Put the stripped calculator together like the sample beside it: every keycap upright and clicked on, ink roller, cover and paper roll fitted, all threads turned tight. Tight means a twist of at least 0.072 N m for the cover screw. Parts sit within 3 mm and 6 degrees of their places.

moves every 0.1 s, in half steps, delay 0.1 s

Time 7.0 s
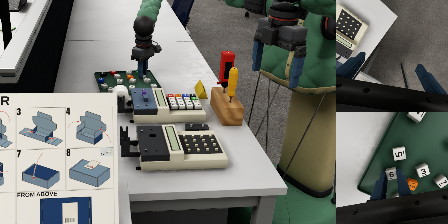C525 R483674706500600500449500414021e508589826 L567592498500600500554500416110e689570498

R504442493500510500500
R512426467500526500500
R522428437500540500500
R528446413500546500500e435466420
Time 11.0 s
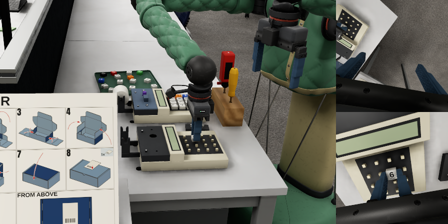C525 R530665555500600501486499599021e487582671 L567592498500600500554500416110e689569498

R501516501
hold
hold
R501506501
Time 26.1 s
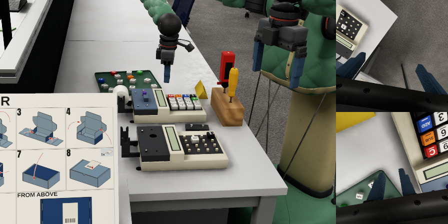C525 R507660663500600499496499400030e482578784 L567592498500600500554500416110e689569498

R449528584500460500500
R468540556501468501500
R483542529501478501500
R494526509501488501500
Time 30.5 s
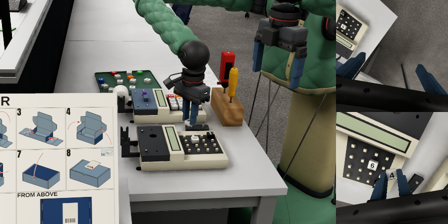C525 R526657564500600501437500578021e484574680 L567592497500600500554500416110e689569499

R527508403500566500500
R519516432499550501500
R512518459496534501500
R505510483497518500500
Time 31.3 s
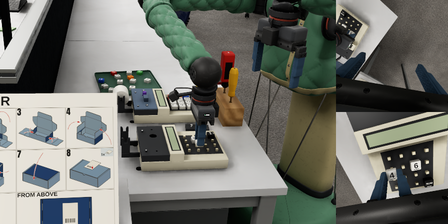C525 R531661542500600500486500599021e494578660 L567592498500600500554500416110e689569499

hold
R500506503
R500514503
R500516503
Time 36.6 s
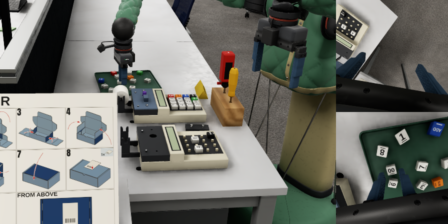C525 R465669672500600500467500594030e485581793 L567592498500600500554500416110e689569499

hold
hold
hold
R501512501
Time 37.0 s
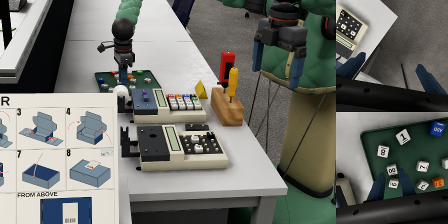C525 R465669672500600500467500594030e485581792 L567592498500600500554500416110e689569499

R501524501
R501526501
R500516500
R501506501
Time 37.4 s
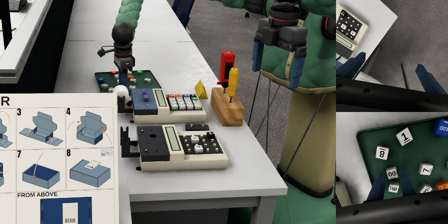C525 R465674672500600500467500594030e485583792 L566592498500600500554500416110e689569499

R501502501
hold
R501498501500500500470
hold
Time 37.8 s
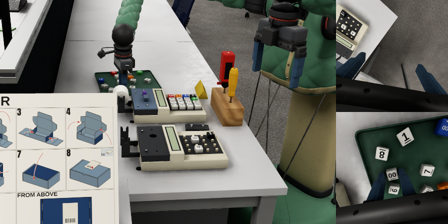C525 R465675672500600500467500594030e485583791 L567592498500600500554500416110e689569499

hold
hold
R501492501
R501470501
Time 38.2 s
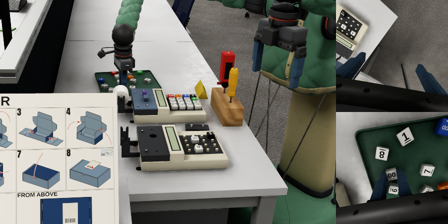C525 R465675672500600500467500594021e485583791 L567592498500600500554500416110e689569499

R501444499
R511418486500502500500e496470485
R524408470e491462475
R539420446500504500500e481468448
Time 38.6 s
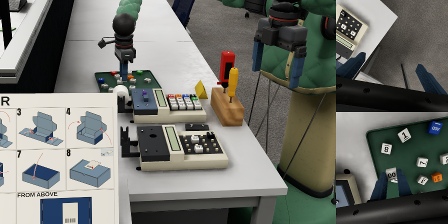C525 R466662669500600500468500595021e485579792 L567592498500600500554500416110e689569499

R550444428e473472430
R558464414500504500500
R559484413500504500500
R561492411500504500500
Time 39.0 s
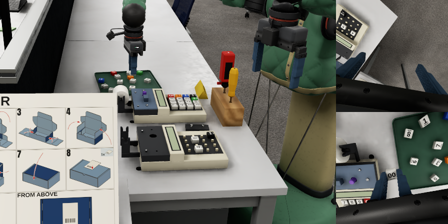C525 R477651653500600500470500596021e481573780 L567592497500600500554500416110e689569499

R564496411500504500500e473494396
R564498411499504499500e478488390
R561498411499504499500
R561498411500504500500
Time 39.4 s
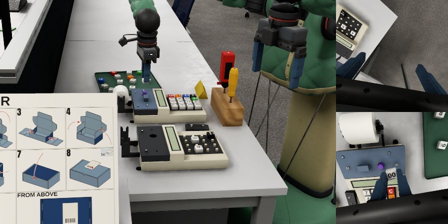C525 R490651634500600501473499596021e475570759 L567592498500600500554500416110e689569499

R562498410499504501500
R561496411497504500500e495498390
R562496413499504499500
R562496413500504500500
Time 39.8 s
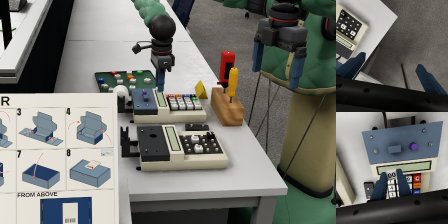C525 R503651614500600500476500597021e473569736 L567592497500600500554500416110e689569499

R562498413499504501500
R561498411497504500500
R562498410499504499500e518508387
R561498411500504500500e524504386
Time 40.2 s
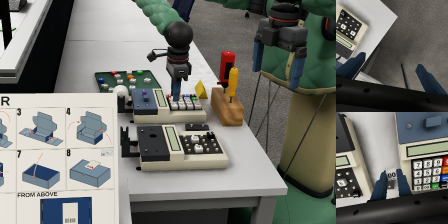C525 R516651594500600500479500598021e475568713 L567592497500600500554500416110e689569499

R562496410499504501500e529504386
R562496413497504500500
R562496410497504500500
R561500411500504500500
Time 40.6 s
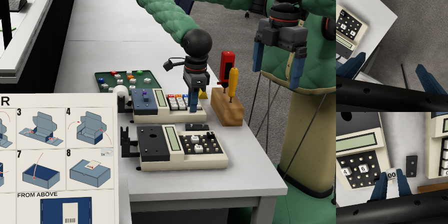C525 R529651574500600500482500598021e480568691 L567592497500600500554500416110e689569499

R562508413500504500500
R557522418497504500500
R550534428497504500500
R533540454
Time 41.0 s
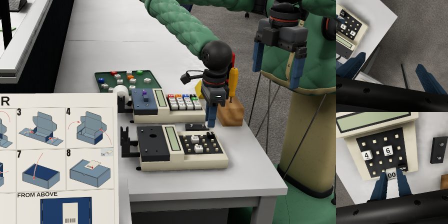C525 R541655555500600501485499599021e489571670 L567592497500600500554500416110e689569499

R515538481
R506524497
R501504501500502500500
hold
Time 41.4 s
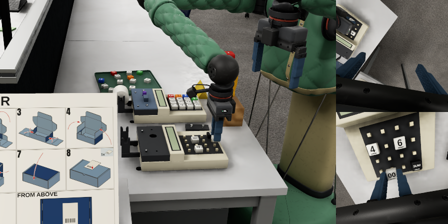C525 R545662550500600500486500599021e493576662 L566592498500600500554500416110e689569499

R500496503
hold
hold
R499496504
hold
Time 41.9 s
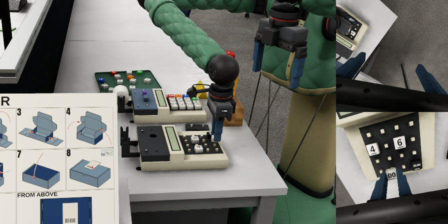C525 R545662550500600501487499599021e493576662 L567592497500600500554500416110e689569499

hold
R500496503
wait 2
R500506503
R500516503
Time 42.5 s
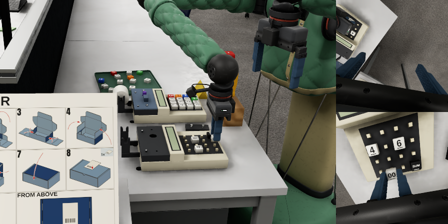C525 R544661550500600501487499599021e493576662 L567592498500600500554500416110e689569499

R500518503e505518489
R501516501e507514487
R501516501
R500520503499500501500
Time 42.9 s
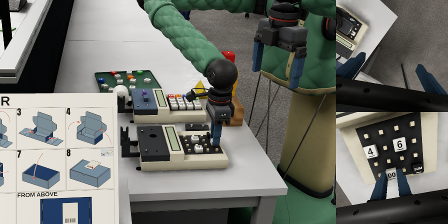C525 R544665550500600501487499599021e493578662 L567592498500600500554500416110e689569499

R500514503
hold
hold
R500504503
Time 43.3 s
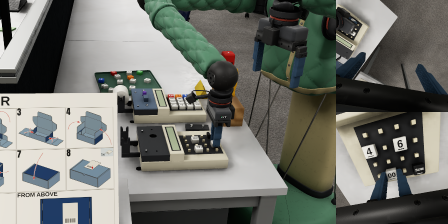C525 R544667550500600500487500599021e493578661 L567592498500600500554500416110e689569499

R500498503500500500510
R500498503500500500509
hold
hold
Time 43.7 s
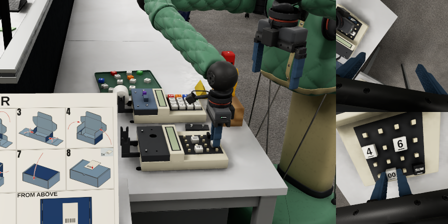C525 R544667550500600501487499599021e493578661 L566593497500600500554500416110e689569499

hold
R500496503
R499492504
R496472513
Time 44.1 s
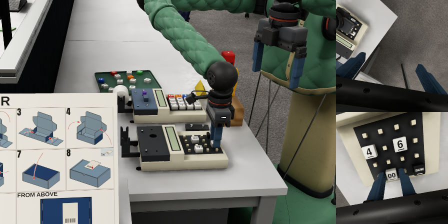C525 R544667550500600500487500599030e493578662 L567592498500600500554500416110e689569499

R492454526500504500500
R480454555500510500500
R469466587500512500500
R461480604499514499500
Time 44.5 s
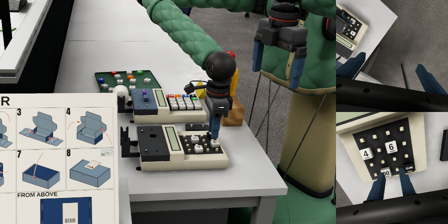C525 R542660556500600500490500600030e490574668 L567592498500600500554500416110e689569499

R461488604499514499500
R461494604500514500500e466492587
R461498604501514501500
R461498607503516500500
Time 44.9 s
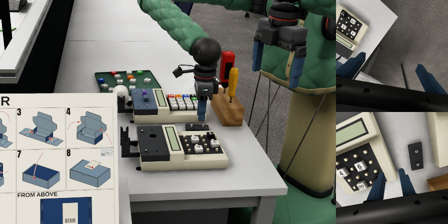C525 R534657578500600499500501600030e481570689 L567592498500600500554500416110e689569499

R461496607501516499500
R459498608500514500500
R459498605500514500500e483500601
R459498605501514499500e488500602
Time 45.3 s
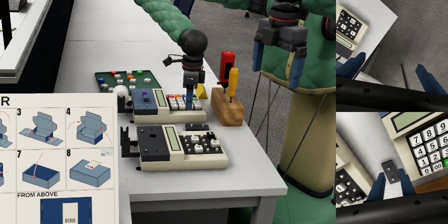C525 R525657600500600499512501599030e475569712 L567592498500600500554500416110e689569499

R462498602501514499500e493502599
R461498604501514501500
R461498604501514501500
R461498607500514500500
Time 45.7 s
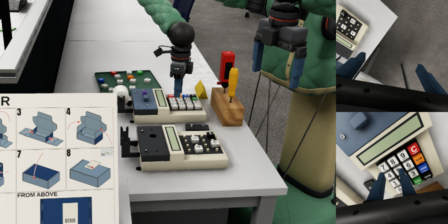C525 R517657623500600500522500598030e473568736 L567592498500600500554500416110e689569499

R462498605500514500500e512510612
R461498604501514499500e517506611
R461498604501514499500e523510611
R459498605501516501500e529516611
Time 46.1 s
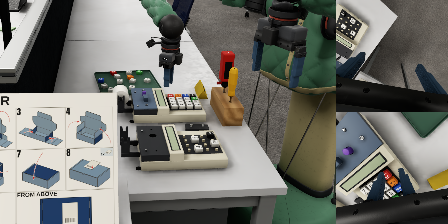C525 R508657645500600499532501595030e476570763 L567592498500600500554500416110e689569499

R461498607501516501500e534520614
R461498607500514500500e541520612
R459498605500514500500e547520610
R461502604500514500500e551522600
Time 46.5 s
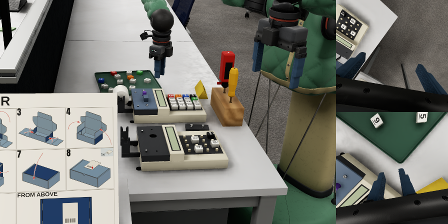C525 R500657667500600499543501590030e485573790 L567592498500600500554500416110e689569499

R462512602503514500500
R465526594503514500500
R467542583500514500500
R478548557500512500500
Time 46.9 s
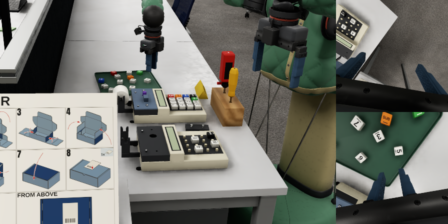C525 R492660688500600500552500586030e497579812 L567592498500600500554500416110e689569499

R491542527
R499524507501504501500
hold
hold
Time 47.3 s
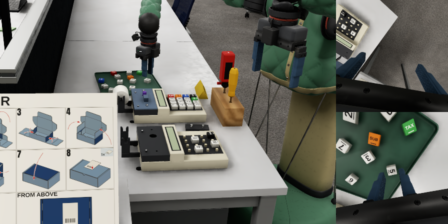C525 R488669696500600500557500582030e501584818 L566592498500600500554500416110e689569499

hold
hold
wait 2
R503500500
hold
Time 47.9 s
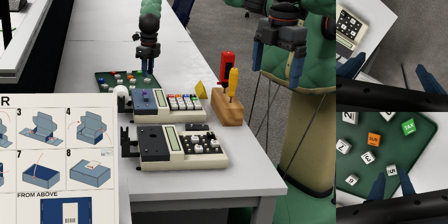C525 R489669696500600500557500582030e501583818 L566592498500600500554500416110e689569499

hold
hold
R500510500e490496487
R501524499e487500485
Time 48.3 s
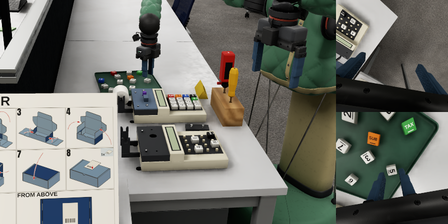C525 R489669696500600500557500582030e501584818 L567592498500600500554500416110e689569499

R501524499e487500485
R501516501
R501508501
R501504501500498500470
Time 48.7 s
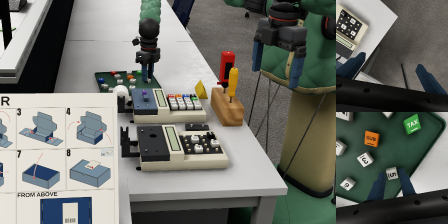C525 R489674696500600500557500582030e500584817 L566592498500600500554500416110e689569499

hold
hold
hold
R501492501
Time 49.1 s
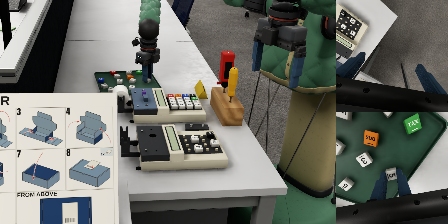C525 R489675696500600501557500582021e500584816 L567592498500600500554500416110e689569499

R503470500500498500500
R504444493500492500500
R511428469500478500500
R517428442500462500500e462466447
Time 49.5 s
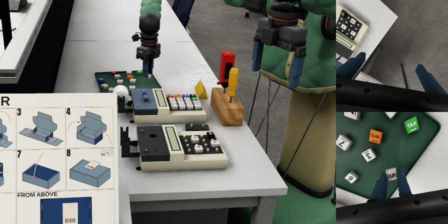C525 R489667695500600500553500585021e501583817 L567592498500600500554500416110e689569499

R525446416500454500500e445460416
R531468402500454500500e437464395
R532484398500456500500e437472384
R532492398499454499500e443480381
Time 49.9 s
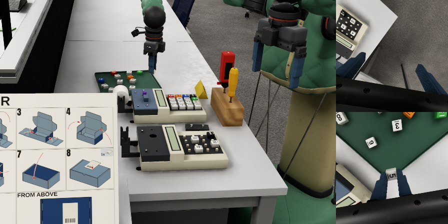C525 R494658676500600501522500597021e491575802 L566592498500600500554500416110e689569499

R532496398499454499500e449482381
R532498398497454500500e457484372
R532496395499454501500
R531498396500456500500
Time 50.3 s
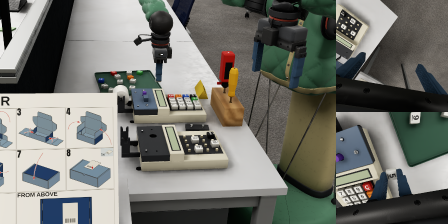C525 R501657653500600500488500599021e480570776 L567592498500600500554500416110e689569499

R531498396499454499500
R532498398499454499500e480498380
R531496399497456500500e488496374
R531496396499454501500e492500373
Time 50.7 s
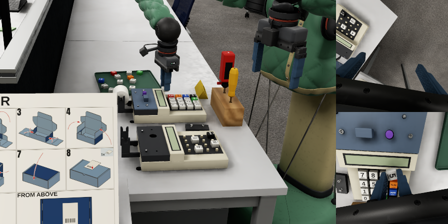C525 R507657630500600501456500590021e474569751 L567592497500600500554500416110e689569499

R531498396499454501500e498506376
R531498396497454500500
R532496395499454499500
R531496396499454499500
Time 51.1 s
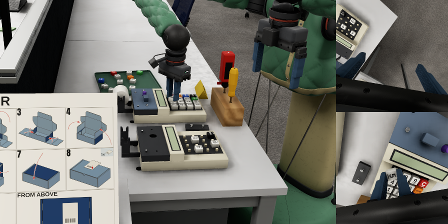C525 R514657607500600500428500569021e474568726 L567592497500600500554500416110e689569499

R531498399499456501500e518512384
R531498399499456501500e522510388
R531496399497454500500
R532496398497454500500
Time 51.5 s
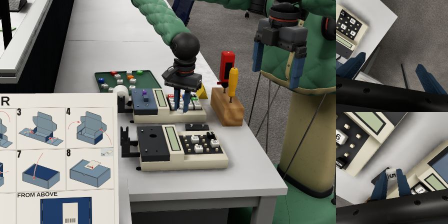C525 R520657585500600501409500541021e477570702 L567592497500600500554500416110e689569499

R529498398499456501500
R531500396500456500500
R529502401499456499500
R528506408497458500500
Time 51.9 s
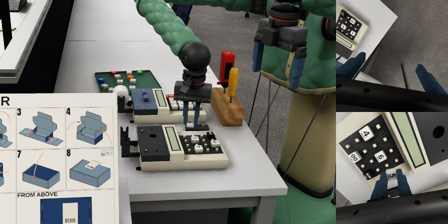C525 R527658562501600501400501509021e484573680 L567592497500600500554500416110e689569499

R520514433499468501500
R512518459499478501500e526524450
R505512483497488500500e514516474
hold
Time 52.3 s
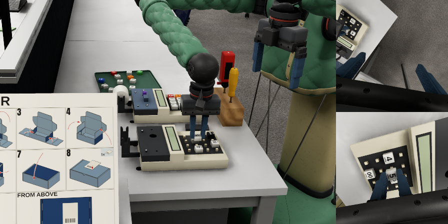C525 R531661548500600501401500487021e490578666 L567592497500600500554500416110e689569499

hold
hold
hold
hold
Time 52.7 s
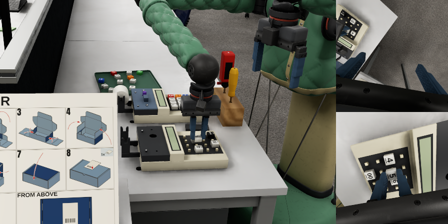C525 R531661548500600500401500486021e491578666 L567592498500600500554500416110e689569499

hold
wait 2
R500506503
R500516503
R500518503
